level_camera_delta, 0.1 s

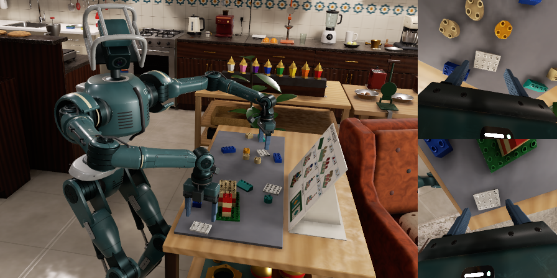R -2 746 1101, 0 100 0, 95 0 -31, 78. L 288 747 1717, -1 100 1, -19 -1 98, 78. Base. Camera 811, 1 39 92, 100 -3 0

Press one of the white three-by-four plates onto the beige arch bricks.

R500502500 L501501499500500500500 B500500500
